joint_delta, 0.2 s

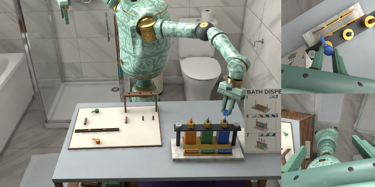R joints 133 27 -102 90 -96 118 -159, 442 -118 439, 0 0 -100, 0 -100 0, 110. L joints 80 133 -103 54 -75 81 -86, -77 798 215, 26 12 -96, 42 -91 0, 21. Torso joints 385. Base. Camera 668 1741 1032, -29 -80 -53, -93 36 -3

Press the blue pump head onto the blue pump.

L503496495497499498499490 B500500500
